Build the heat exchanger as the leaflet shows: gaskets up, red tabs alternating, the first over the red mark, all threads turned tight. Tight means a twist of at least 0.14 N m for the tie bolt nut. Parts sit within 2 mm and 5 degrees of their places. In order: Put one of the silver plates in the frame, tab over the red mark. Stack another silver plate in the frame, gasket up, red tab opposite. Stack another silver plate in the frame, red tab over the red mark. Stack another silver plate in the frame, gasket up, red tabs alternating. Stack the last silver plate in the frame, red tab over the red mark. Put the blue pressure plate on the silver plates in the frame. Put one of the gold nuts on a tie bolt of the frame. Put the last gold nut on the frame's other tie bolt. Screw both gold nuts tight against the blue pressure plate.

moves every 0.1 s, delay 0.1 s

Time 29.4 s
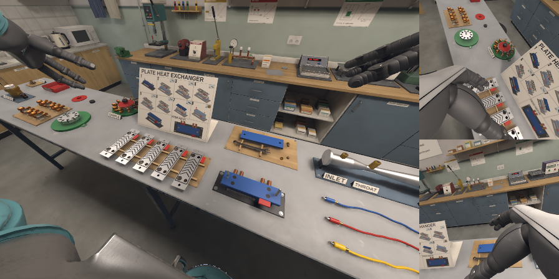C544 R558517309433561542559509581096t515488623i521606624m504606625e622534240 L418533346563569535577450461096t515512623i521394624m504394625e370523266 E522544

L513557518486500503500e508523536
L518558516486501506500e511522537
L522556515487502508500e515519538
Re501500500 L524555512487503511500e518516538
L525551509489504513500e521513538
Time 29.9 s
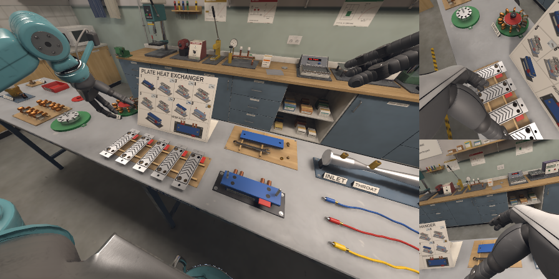C544 R558517309433561542559509581096t515488623i521606624m504606625e622534240 L426563354557581515581448473096t515512623i521394624m504394625e375534284 E522544

L525544507492505515500e522507535
L523540504493505517500e525506533
L520533504495505518500e526503531
L516529503497506518500e525500527
L512522504499506517500e525497524
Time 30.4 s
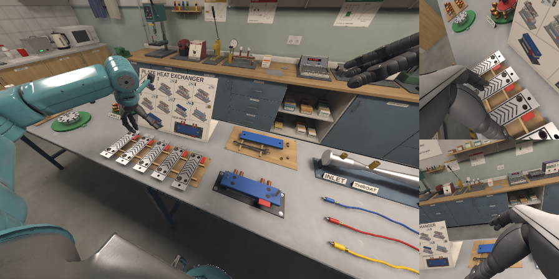C544 R558517310433561542559509581096t515488623i521606624m504606625e622534240 L437585357531595500591470471096t515512623i521394624m504394625e387539303 E522544

L509516504500505516500e521496519
L507512503501504515500e519495516
L505508503502504513500e517495513
L503505504502503510500e514495510
L501503503501502507500e510496507
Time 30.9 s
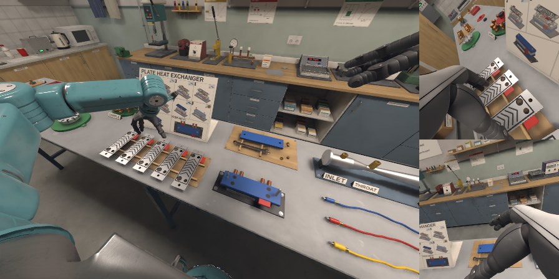C544 R558517309433561542559509581096t515488623i521606624m504606625e622534240 L440592359506600499593494463096t515512623i521394624m504394625e398536313 E522544

L501502501501501504500
hold
L500500500
hold
hold
L497515493t500498501i500502501m500502500
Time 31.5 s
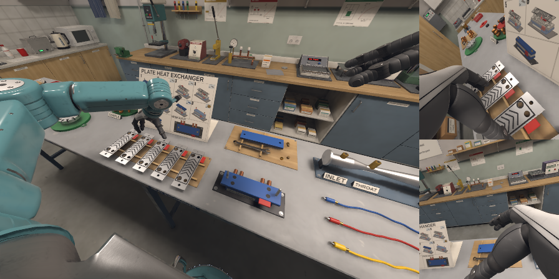C544 R558517309433561542558509581096t515488623i521606624m504606625e622534240 L440593360499600501592501462096t515512623i521394624m504394625e401535314 E522544

L494529486t500493501i500507501m500508500
L492536483t500489501i500511501m500512500
L493533485499501500500t500488500i500513500m500512500
L496521490t500496500i500502500m500501500
L499507496500500500500t500488501i500507501m500504500
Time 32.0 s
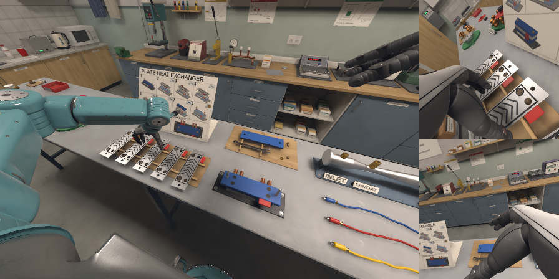C544 R558517309433561542558509581096t515488623i521606624m504606625e622534240 L437606353499600500592501461081t515502624i521406625m504405625e398540312 E522544

Lt500497500i500503500
Lt500497500i500503500m500505500
Li500498500m500501500
L500501501t500487500i500506500m500505500
L500508505500499500500t500497500i500501500m500501500
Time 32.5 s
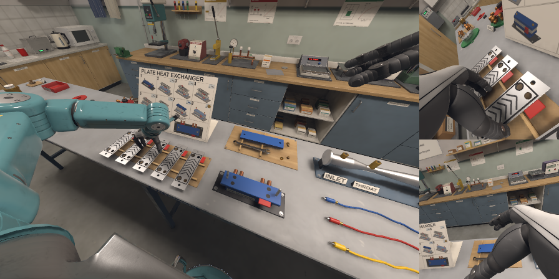C544 R558517309433561542558509581096t515488623i521606624m504606625e622534240 L437608352499600500592501461072t515496624i521409626m504409625e398541312 E522544

L499515508500498501500t500489500i500507500m500504500
L499517506t500507500i500497500m500499500
L500515502500499500500
L500509500m500499500e502500501
hold
